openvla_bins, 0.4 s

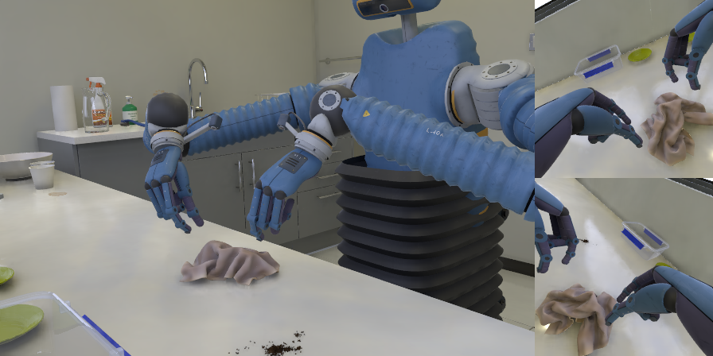R -142 84 962, 39 91 10, -36 25 -90, 14, tips 16 19 145, 15 62 142, 6 36 80, -9 32 71. L 2 91 888, -18 88 43, 63 -23 74, 14, tips 16 -20 145, 15 -61 142, 6 -36 79, -9 -31 71. Camera 344, -5 -98 -18

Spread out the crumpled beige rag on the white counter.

129 155 113 128 126 128 28 128 128 128 128 128 128 128 128 128 128 128 128 109 152 137 128 128 127 27 128 128 128 128 128 128 128 128 128 128 128 128
